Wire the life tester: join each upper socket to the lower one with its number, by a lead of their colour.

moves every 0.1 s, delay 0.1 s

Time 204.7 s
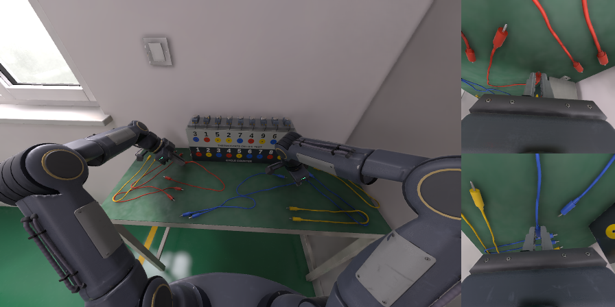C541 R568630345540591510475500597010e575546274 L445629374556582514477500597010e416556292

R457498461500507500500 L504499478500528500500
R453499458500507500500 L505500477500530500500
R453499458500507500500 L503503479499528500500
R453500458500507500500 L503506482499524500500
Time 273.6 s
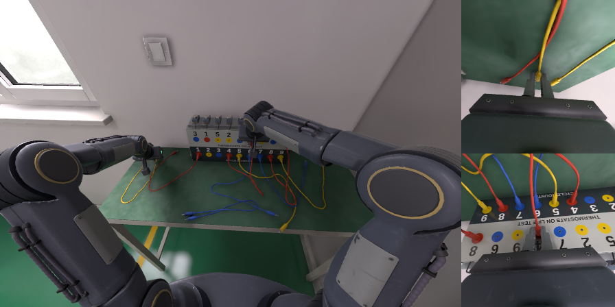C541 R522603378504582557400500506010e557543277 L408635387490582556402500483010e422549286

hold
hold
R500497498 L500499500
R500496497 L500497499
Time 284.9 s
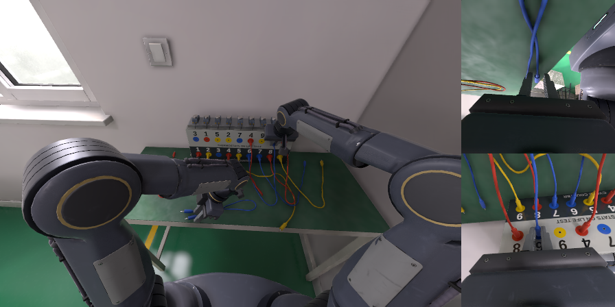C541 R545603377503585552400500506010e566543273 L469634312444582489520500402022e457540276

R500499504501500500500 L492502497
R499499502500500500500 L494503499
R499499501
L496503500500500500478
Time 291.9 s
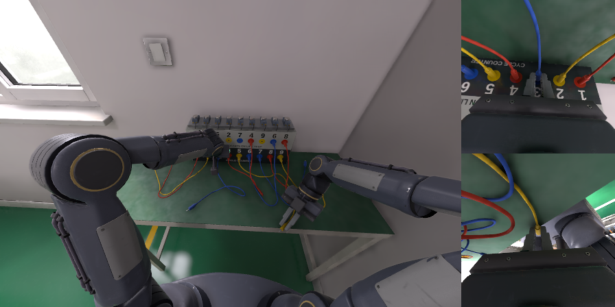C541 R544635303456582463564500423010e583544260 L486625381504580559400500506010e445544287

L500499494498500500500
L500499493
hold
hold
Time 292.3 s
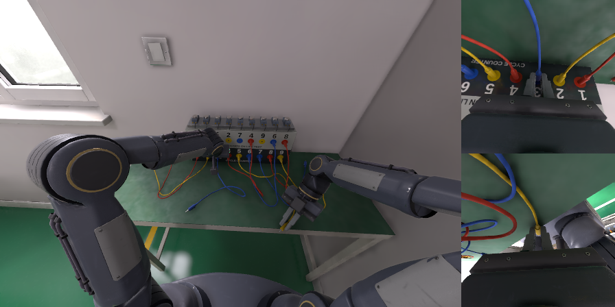C541 R544635303456582463564500423010e583544259 L485625380504581558400500506010e445544286

L501499499
L501499505501500500500
L501499508502501500500
L501499511504501499500
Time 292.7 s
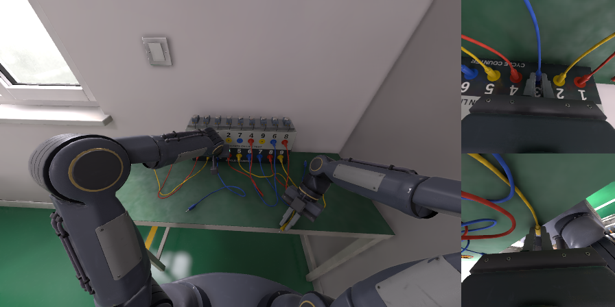C541 R544635303456582463564500423010e583544260 L486625381504581558400500506010e445544287

L501499511
L501499511
L501499508502500499500
L501499504501500500500
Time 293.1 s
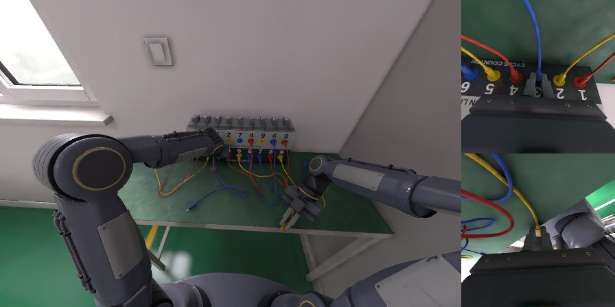C541 R544635303456582463564500423010e583544261 L486625382504581558400500507010e445545288

L500499501500500500500
L500499498
L501499498500501499500
hold
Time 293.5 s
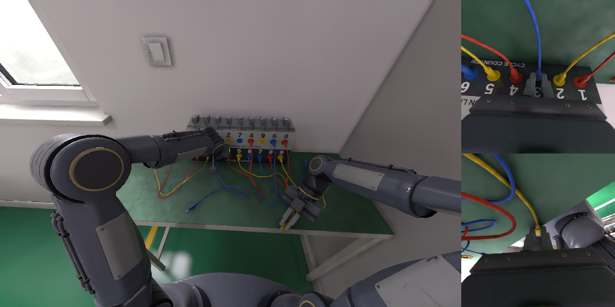C541 R544635303456582463564500423010e583544260 L486625381504581558400500506010e445544287

hold
R500500499500500500510 L501499498500500500511
R500500499500500500509
hold
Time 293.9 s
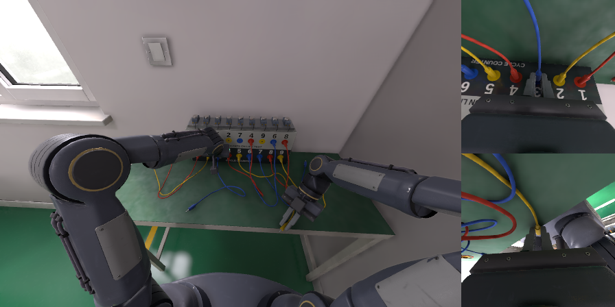C541 R544635303456582463564500423010e583544260 L486625380504582558400500506010e445544287

hold
hold
R499499499
hold
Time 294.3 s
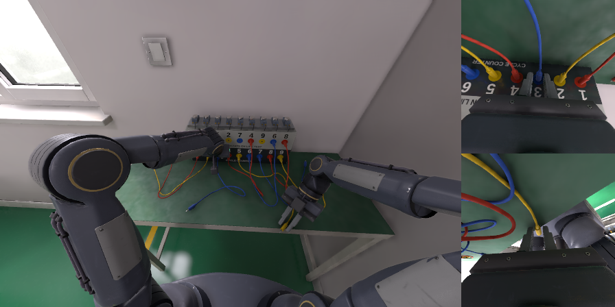C541 R544635303456582463564500423019e583544260 L486625380504582558400500507021e445544287

R500498500 L499497498
R501498500 L499493496
R502498501 L498485488500499500500
R502500501 L497477480500496500500
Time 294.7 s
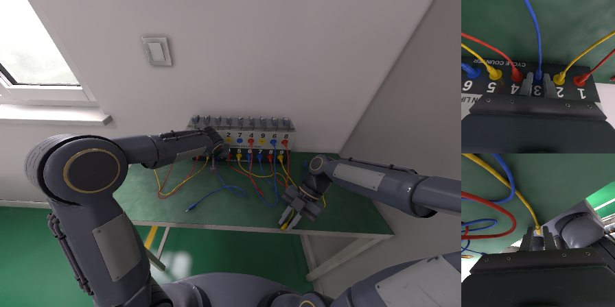C541 R544635303456582463564500423019e583544260 L486623379504582557400500507021e444544286

L493473470500487500500
R500501500500500500481 L488474462500478500500
L486479457500469500500
L485486458500463500500
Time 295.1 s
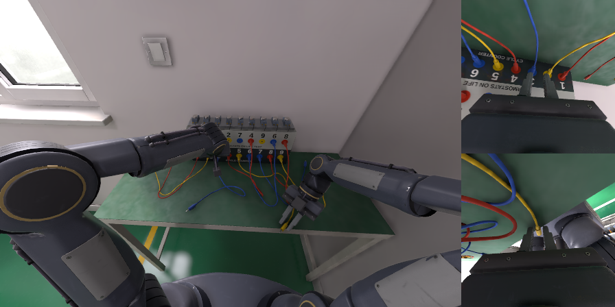C541 R545635303456582463564500423019e583544260 L482613367492582557401501485021e442540276

L486493463500460500500
L487498467500459501500
L488502469499459501500
L490503471499460500500
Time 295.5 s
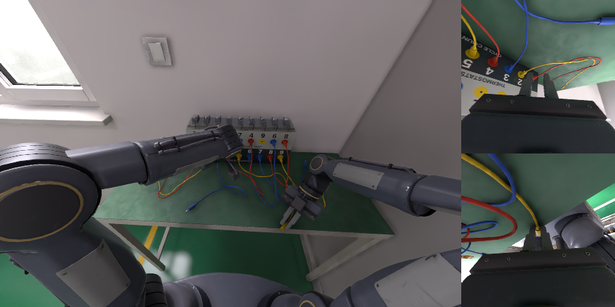C541 R545635304456582463564500423010e583545261 L477611352464582545423500436021e446539272

L491504471500459500500
L492506473500459501504
L493508474500459501500
L494509476500461500500
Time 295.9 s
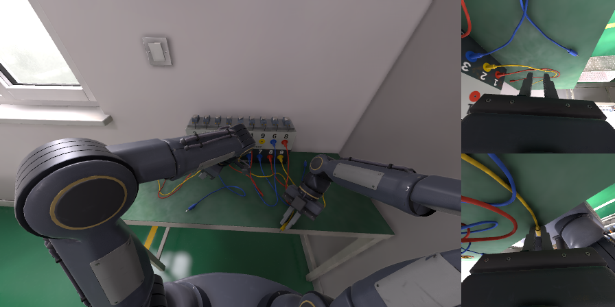C541 R545635304456582463564500423010e583545261 L474613341445582517470500405022e455540275

L494509476500460500500
L495509476500461500500
L496510478500464500500
L497511480500468500500
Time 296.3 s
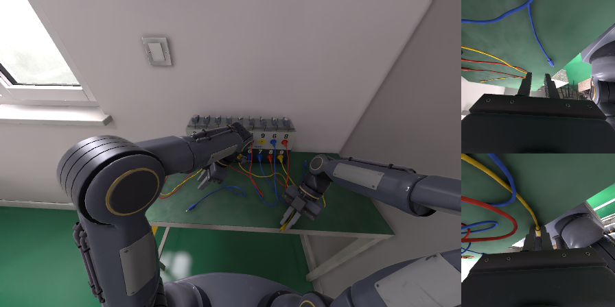C541 R545635303456582463564500423010e583544260 L472617332444582486525500403025e462542279

L494517484500477500500
L492522487500486500500
L493518492
L496510496
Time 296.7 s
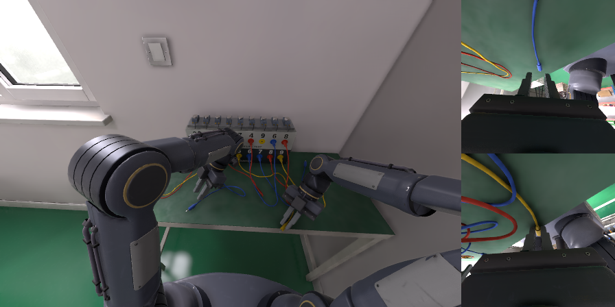C541 R545635303456582463564500423010e583544260 L469624326451581470552500415025e463543282

hold
L499501499
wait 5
R499499499
hold
hold
L498502498
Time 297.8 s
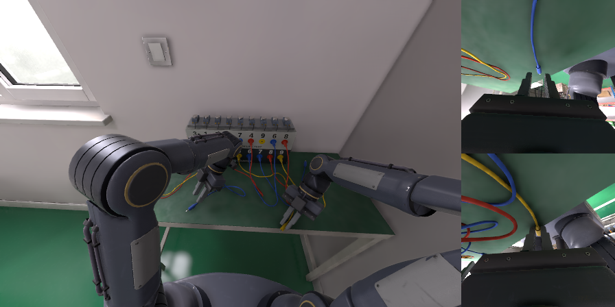C541 R545635303456582463564500423010e583544260 L469626325451582470552500415025e463543282

L496505497500499499500
L492511494e493500502
L488516491
L488517491
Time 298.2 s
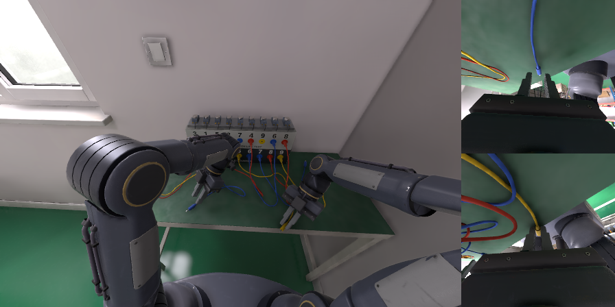C541 R545635303456582463564500423010e583544260 L467628324451582469553500415025e462543282

L490515492
L493511495
R499500499 L495506497
hold
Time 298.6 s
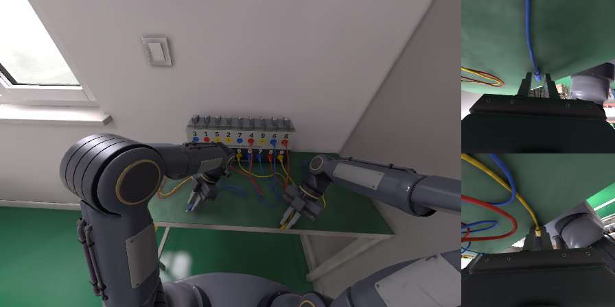C541 R545635303456582463564500423010e583544260 L463635321452582469553500415025e460543282

L499501499
L499501499501500500474
hold
hold
